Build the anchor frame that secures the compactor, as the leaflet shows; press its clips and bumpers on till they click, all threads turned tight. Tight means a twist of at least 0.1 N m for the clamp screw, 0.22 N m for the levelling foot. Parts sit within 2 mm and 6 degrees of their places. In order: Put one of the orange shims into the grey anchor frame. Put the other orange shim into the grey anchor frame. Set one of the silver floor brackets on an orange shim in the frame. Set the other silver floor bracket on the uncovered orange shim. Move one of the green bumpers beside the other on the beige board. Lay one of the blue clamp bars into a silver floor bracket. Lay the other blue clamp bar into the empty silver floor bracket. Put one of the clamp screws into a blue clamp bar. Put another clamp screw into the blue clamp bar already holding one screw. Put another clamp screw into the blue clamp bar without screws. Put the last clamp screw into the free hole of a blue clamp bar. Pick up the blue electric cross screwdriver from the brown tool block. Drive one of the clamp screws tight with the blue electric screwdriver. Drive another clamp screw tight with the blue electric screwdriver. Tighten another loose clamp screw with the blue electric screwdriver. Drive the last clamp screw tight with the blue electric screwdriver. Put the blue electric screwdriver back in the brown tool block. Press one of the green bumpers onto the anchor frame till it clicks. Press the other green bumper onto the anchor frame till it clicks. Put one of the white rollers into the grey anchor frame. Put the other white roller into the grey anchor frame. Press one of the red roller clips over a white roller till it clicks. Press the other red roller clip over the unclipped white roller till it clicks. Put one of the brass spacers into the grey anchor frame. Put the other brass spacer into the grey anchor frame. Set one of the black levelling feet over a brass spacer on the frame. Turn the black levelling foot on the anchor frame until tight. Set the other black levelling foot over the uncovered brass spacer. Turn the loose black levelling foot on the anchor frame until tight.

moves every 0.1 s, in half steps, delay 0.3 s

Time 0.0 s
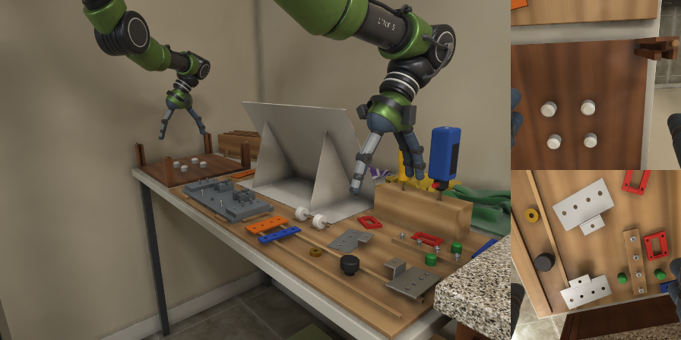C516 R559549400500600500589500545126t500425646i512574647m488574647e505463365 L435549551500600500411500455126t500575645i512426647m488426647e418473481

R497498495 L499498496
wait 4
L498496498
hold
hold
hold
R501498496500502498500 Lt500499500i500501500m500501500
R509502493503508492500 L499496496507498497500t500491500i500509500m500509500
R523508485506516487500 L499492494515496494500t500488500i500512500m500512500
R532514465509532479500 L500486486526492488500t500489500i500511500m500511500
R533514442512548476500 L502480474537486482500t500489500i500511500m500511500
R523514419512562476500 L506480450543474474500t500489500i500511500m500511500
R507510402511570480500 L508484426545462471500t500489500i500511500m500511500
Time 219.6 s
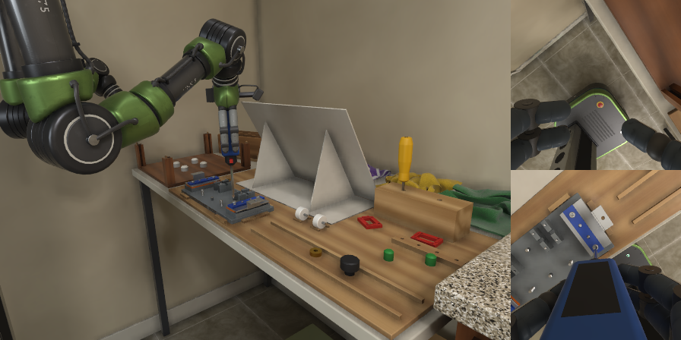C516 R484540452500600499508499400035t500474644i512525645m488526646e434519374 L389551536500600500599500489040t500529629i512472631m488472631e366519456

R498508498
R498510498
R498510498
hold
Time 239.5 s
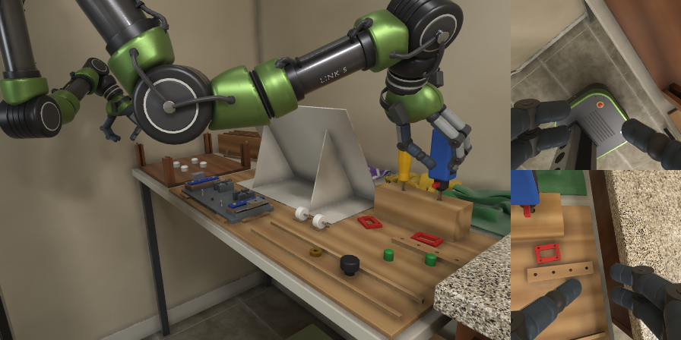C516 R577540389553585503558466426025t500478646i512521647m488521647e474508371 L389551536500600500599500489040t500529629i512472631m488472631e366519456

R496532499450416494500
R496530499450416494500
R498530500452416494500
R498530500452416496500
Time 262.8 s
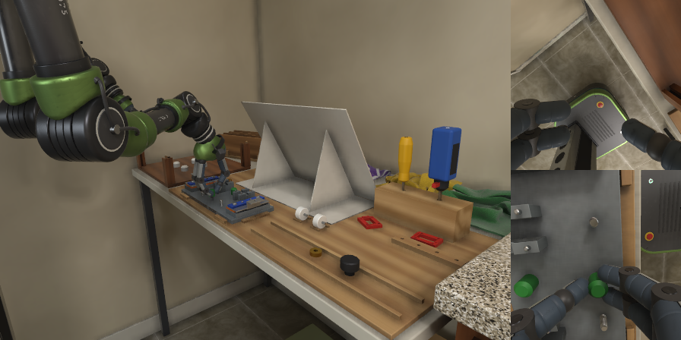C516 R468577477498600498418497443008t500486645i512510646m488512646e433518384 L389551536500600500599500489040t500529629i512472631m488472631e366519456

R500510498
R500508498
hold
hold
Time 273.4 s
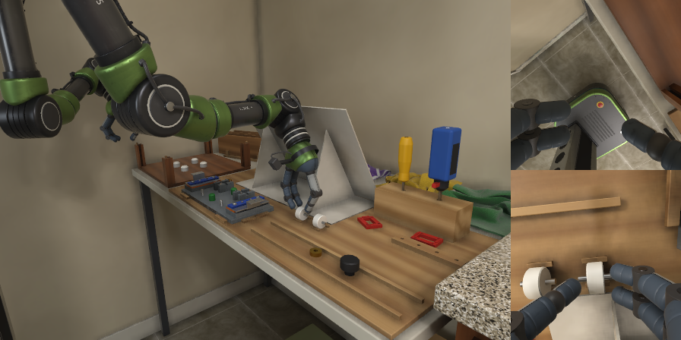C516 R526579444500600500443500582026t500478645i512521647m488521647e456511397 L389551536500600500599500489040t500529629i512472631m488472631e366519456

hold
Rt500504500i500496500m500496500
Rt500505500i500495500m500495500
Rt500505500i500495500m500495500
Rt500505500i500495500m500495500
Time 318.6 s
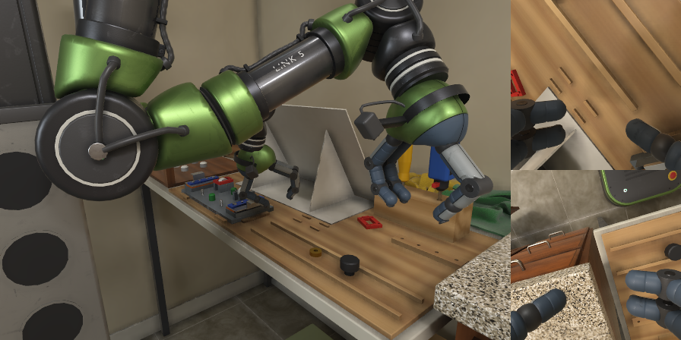C516 R548542345502600501460500592047t500468629i512531630m488532630e462514335 L512572435545589502413544523047t500533629i512468631m488468631e416519436

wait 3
L506514501
L512526502
L514532500
L512528500
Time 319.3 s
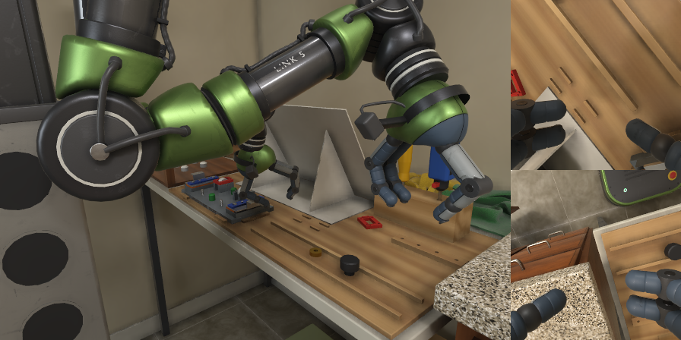C516 R548542346502600501460500592047t500468629i512531630m488532630e462514334 L512572435545589502413544523047t500533629i512468631m488468631e416519436

L508518499
hold
hold
hold
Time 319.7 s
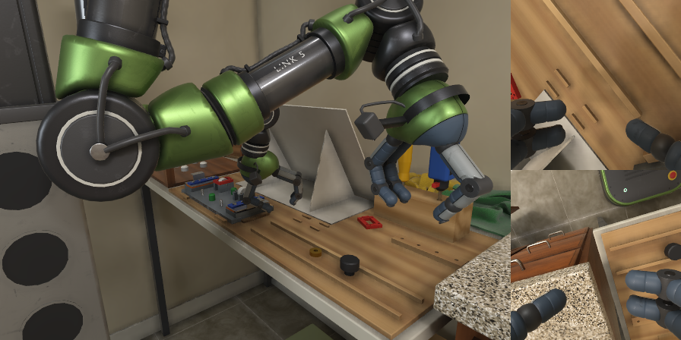C516 R548542346502600501460500592047t500468629i512531630m488532630e462514335 L514577435545589502413544523047t500533629i512468631m488468631e418519436

hold
Lt500495500i500505500m500505500
hold
Lt500495500i500505500m500505500
Lt500495500i500505500m500505500
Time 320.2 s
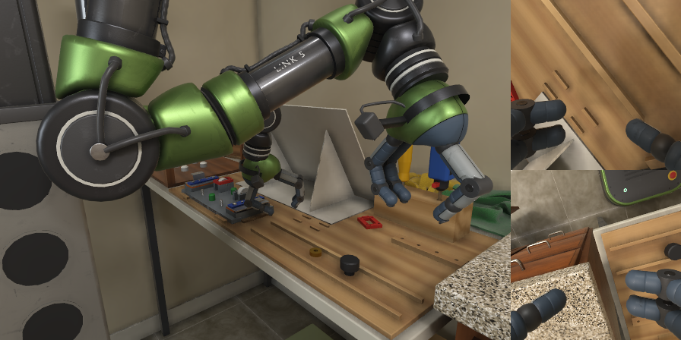C516 R548542346502600501460500592047t500468629i512531630m488532630e462514334 L515577435545589502413544523045t500532629i512469631m488469631e419519436

Lt500495500i500505500m500505500
Lt500495500i500505500m500505500
Lt500495500i500505500m500505500
Lt500495500i500505500m500505500
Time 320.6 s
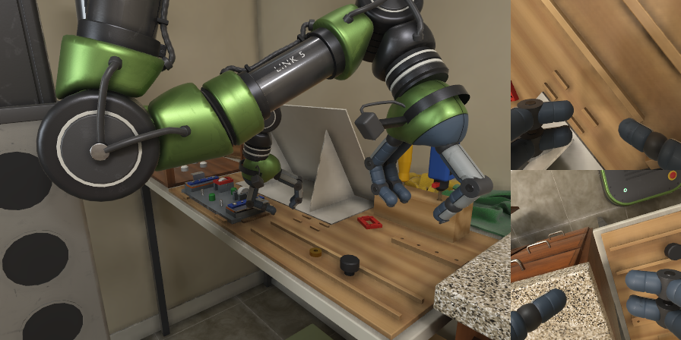C516 R548542346502600501460500592047t500468629i512531630m488532630e462514334 L515577435545589502413544523032t500525629i512476631m488476631e419519436

Lt500495500i500505500m500505500
Lt500495500i500505500m500505500
Lt500495500i500505500m500505500
Lt500495500i500505500m500505500
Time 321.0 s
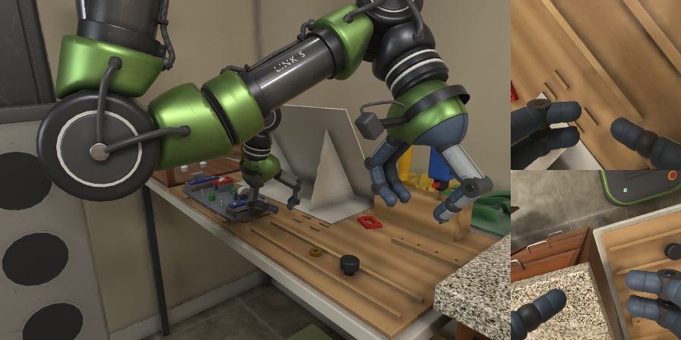C516 R548542346502600501460500592047t500468629i512531630m488532630e462514334 L515577435545589502413544523020t500519629i512482631m488482631e419519436

Lt500495500i500505500m500505500
Lt500495500i500505500m500505500
Lt500495500i500505500m500505500
Lt500495500i500505500m500505500
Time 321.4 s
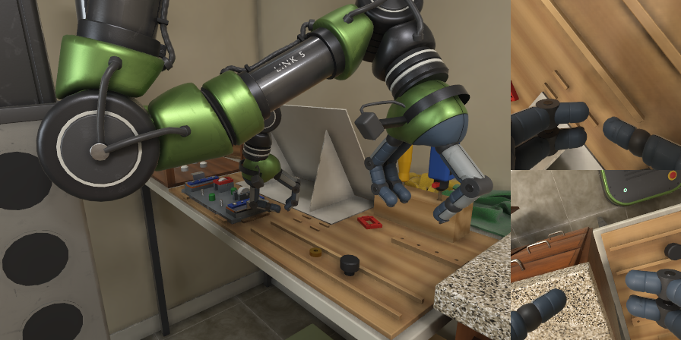C516 R548542346502600501460500592047t500468629i512531630m488532630e462514334 L515577435545589502413544523009t500513629i512487631m488487631e419519436

Lt500495500i500505500m500505500
Lt500499499i500501499m500501499
Lt500496498i500504498m500504498
Lt500493496i500506497m500506497
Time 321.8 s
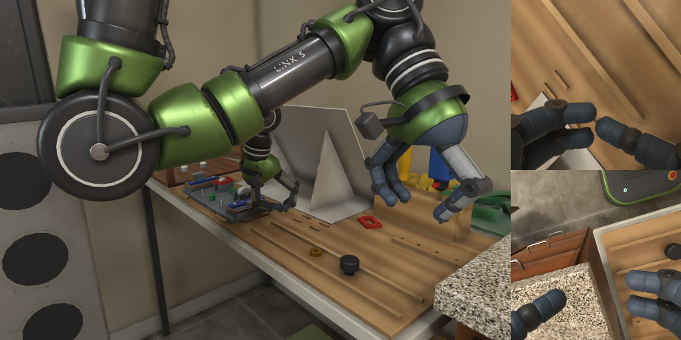C516 R548542346502600501460500592047t500468629i512531630m488532630e462514334 L515577435545589502413544523000t500506629i512494631m488494631e419519436

Lt500491494i500507496m500507496
Lt500494497i500505498m500505498
Lt500499500i500501500m500501500
Lt500501501i500500501m500500501
hold
Lt500502500i500499500m500499500
Lt500511502i500489501m500489501
Lt500522502i500478501m500478501
Lt500525500i500476500m500476500
Lt500518499i500482499m500482499
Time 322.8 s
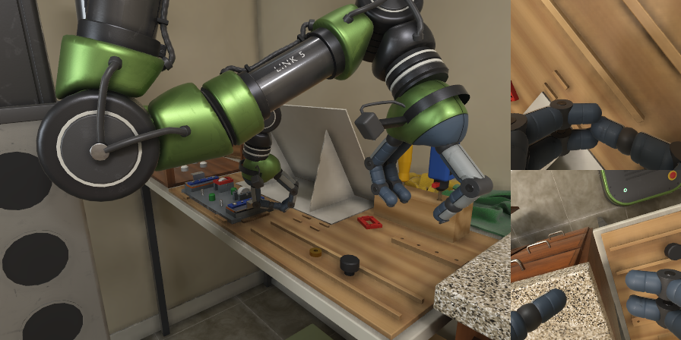C516 R548542346502600501460500592047t500468629i512531630m488532630e462514334 L515577435545589502413544523000t500507629i512493630m488493630e419519436

hold
Li500496500m500496500
hold
L498498500
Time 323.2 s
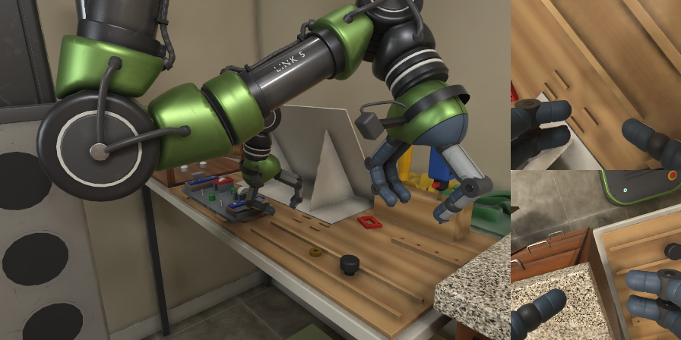C516 R548542346502600501460500592047t500468629i512531630m488532630e462514334 L515577435545589502413544523045t500532629i512470630m488470630e419519436

L496492499
L492486501
L488478500
L484474499
L484474499
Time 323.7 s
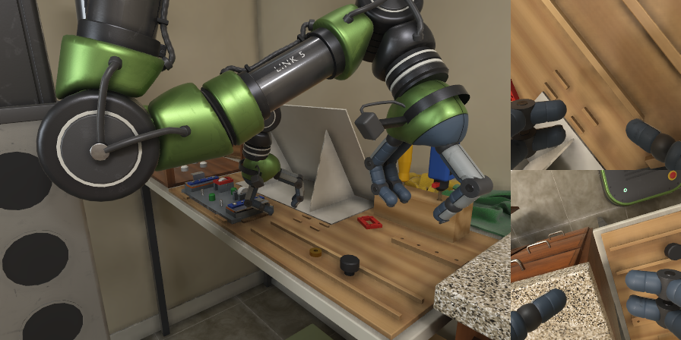C516 R548542346502600501460500592047t500468629i512531630m488532630e462514334 L514577435545589502413544523047t500533629i512469631m488469631e418519436

L488480498
hold
hold
hold
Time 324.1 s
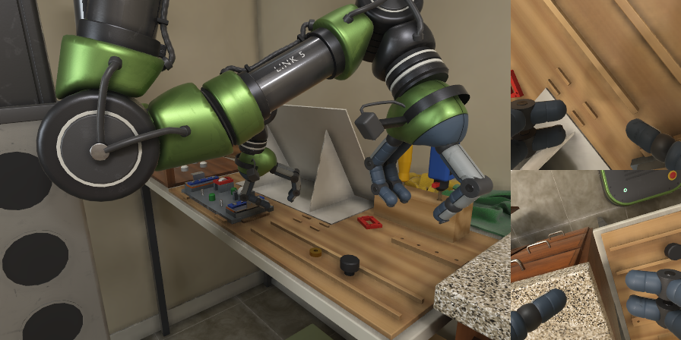C516 R548542346502600501460500592047t500468629i512531630m488532630e462514335 L512573435545589502413544523047t500533629i512469631m488469631e416519436

L498498500
hold
L500498500
L519498493504510501500
L545498485510524502500
L579498474517544507500
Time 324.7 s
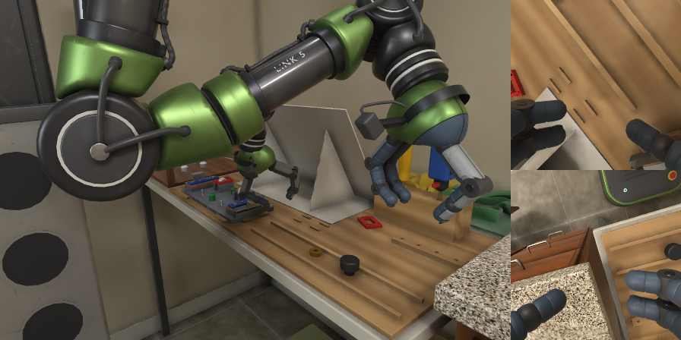C516 R548542346502600501460500592047t500468629i512531630m488532630e462514334 L512572435545589502413544523047t500533629i512469631m488469631e416519436

L603500466522560512500
L617498462526572516500
L620498460527576522500
L619496464526578526500
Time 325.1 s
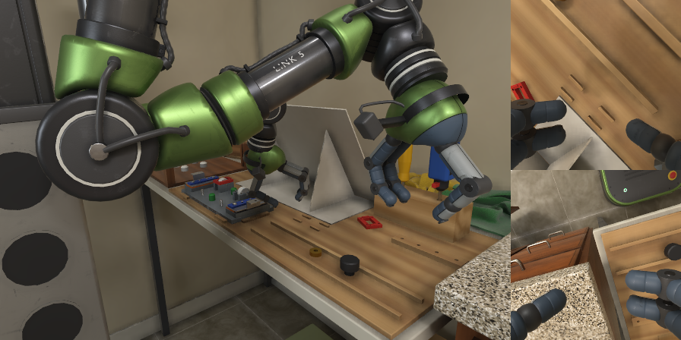C516 R548542346502600501460500592047t500468629i512531630m488532630e462514334 L521572432543590500418539542047t500533629i512469631m488469631e427519436

L618496470525576532500
L617496488525576534500
L618496509524574538500
L612508532522572540500
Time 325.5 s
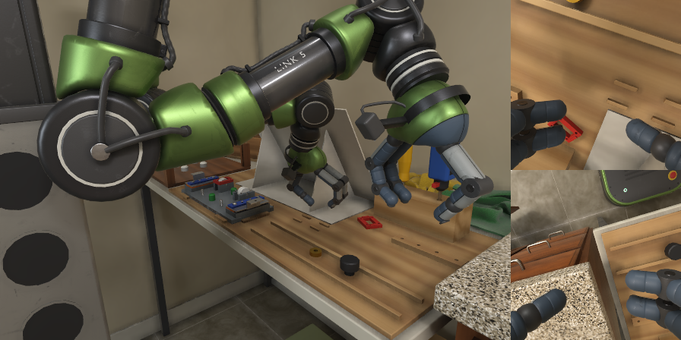C516 R548542346502600501460500592047t500468629i512531630m488532630e462514334 L540572427530595498439521576047t500533629i512469631m488469631e450517431

L604522547518568539500
L572536544513552530500
L540544529509536522500
L512536514
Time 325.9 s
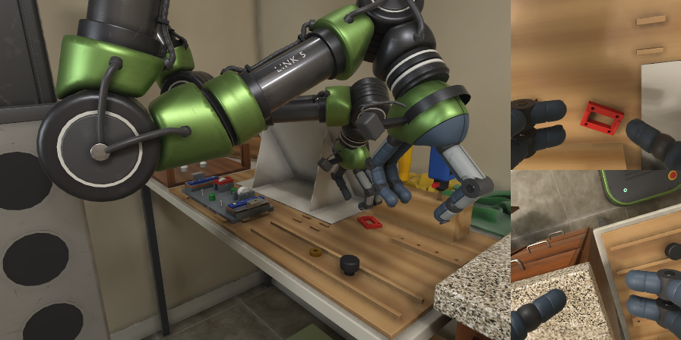C516 R548542346502600501460500592047t500468629i512531630m488532630e462514334 L560574430506600503475499597047t500533629i512469631m488469631e474507427

hold
hold
hold
hold
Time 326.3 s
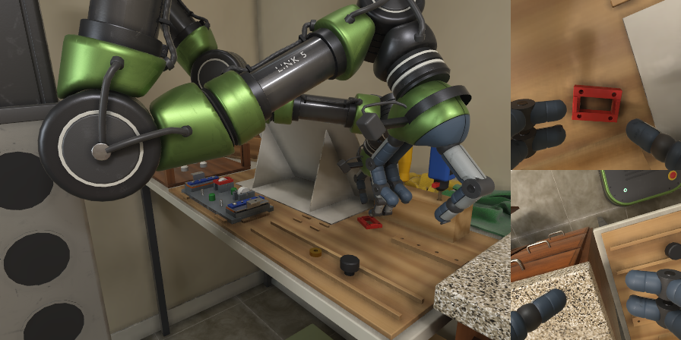C516 R548542346502600501460500592047t500468629i512531630m488532630e462514334 L564579433499600505487495599047t500533629i512469631m488469631e484501426

hold
L498516500
L498532502
L498538502
L498532502
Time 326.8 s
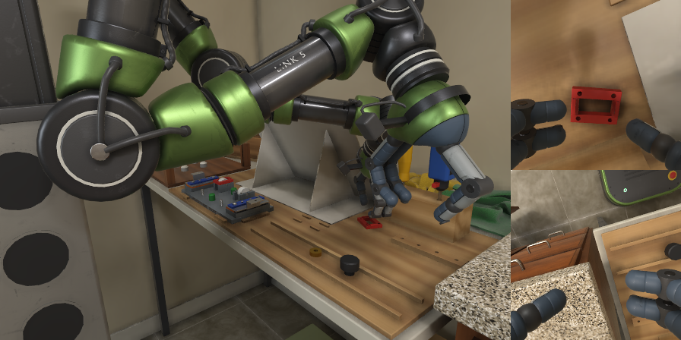C516 R548542346502600501460500592047t500468629i512531630m488532630e462514334 L564580433499600505487495599047t500533629i512469631m488469631e484501426

L498520502
hold
hold
hold
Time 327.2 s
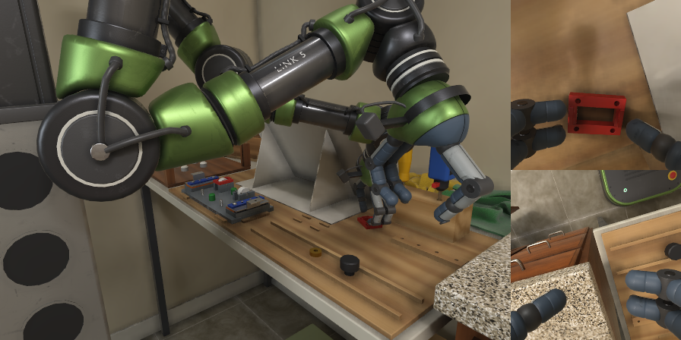C516 R548542346502600501460500592047t500468629i512531630m488532630e462514334 L564585433499600505487495599047t500533629i512469631m488469631e487499426

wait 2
Lt500496500i500504500m500504500
Lt500495500i500505500m500505500
Lt500495500i500505500m500505500
L498498500t500498500i500505500m500505500
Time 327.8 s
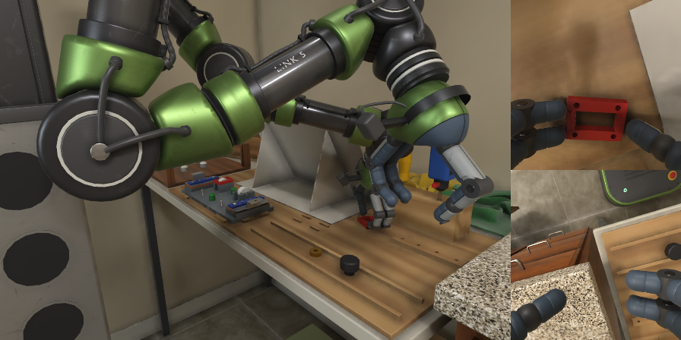C516 R548542346502600501460500592047t500468629i512531630m488532630e462514334 L564586433500600505487495599046t500532629i512469631m488469631e487499426

Lt500498499i500501499m500501499
Lt500497499i500502499m500502499
Lt500495499i500503499m500503499
Lt500495499
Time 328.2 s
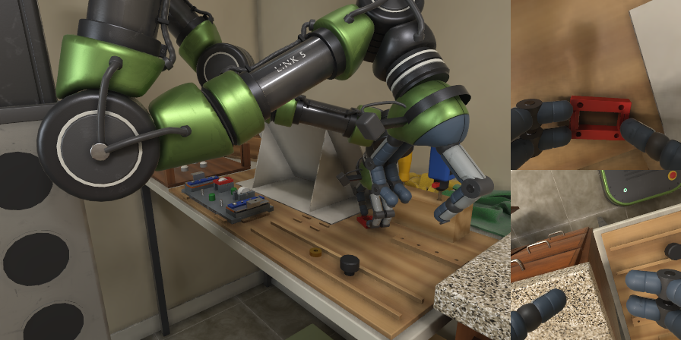C516 R548542345502600501460500592047t500468629i512531630m488532630e462514334 L564586433499600505487495599037t500528629i512474630m488474630e487499426

Lt500494498i500504499m500504499
hold
Lt500493497i500505498m500505498
Li500506498m500506498
hold
Lt500492497i500507498m500507498
L498498502t500491496
hold
Lt500490496i500508497m500508497
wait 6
L492478499500510500500
L486456498500522500500
L465438490500544500500
L444430485500562500500
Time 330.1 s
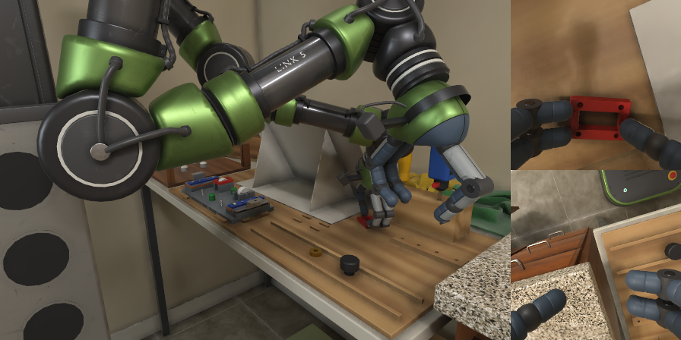C516 R548542346502600501460500592047t500468629i512531630m488532630e462514334 L564586433499600505488495599037t500528629i512474631m488474631e487499426

L426432480500576500500
L420434479500584500500
L418436479500588500500
L418438479500588500500
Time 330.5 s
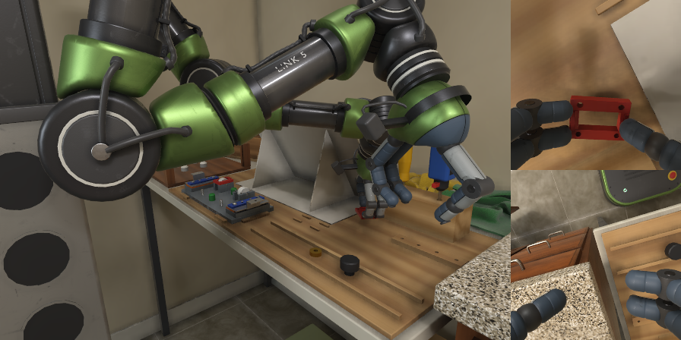C516 R548542346502600501460500592047t500468629i512531630m488532630e462514334 L559577432501600505510495599037t500528629i512474631m488474631e470510428

L419440477500586500500
L419446477500580500500
L432466481500566500500
L450488486500550500500
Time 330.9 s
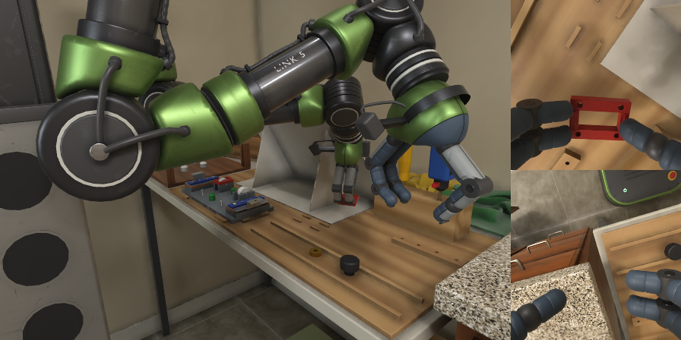C516 R548542346502600501460500592047t500468629i512531630m488532630e462514335 L547568428503600504554495584037t500528629i512474631m488474631e449517431

L471502493500530500500
hold
hold
hold
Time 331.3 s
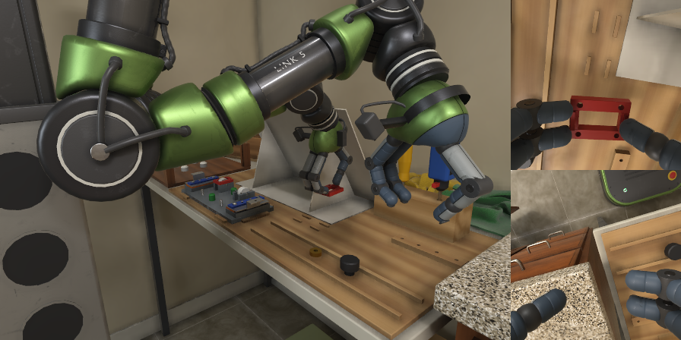C516 R548542346502600501460500592047t500468629i512531630m488532630e462514335 L537562425504600503580495560037t500528629i512474631m488474631e437519434

hold
hold
hold
B499503500
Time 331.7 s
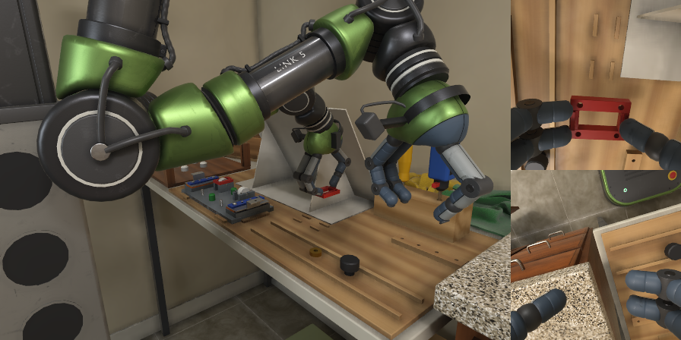C516 R548542346502600501460500592047t500468629i512531630m488532630e462514334 L536563425504600503582495557037t500528629i512474631m488474631e436519434

B497510500
B493522500
L493498503 B489534500
B485545500
B483554500
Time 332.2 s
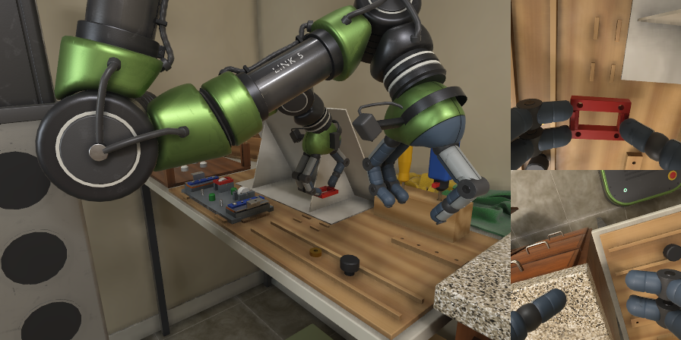C516 R544543348502600501460499592047t500468629i512531630m488532630e459514337 L532563428503600503582495557037t500528629i512474631m488474631e433519436

B481560500
B479564500
B478565500
B479564500
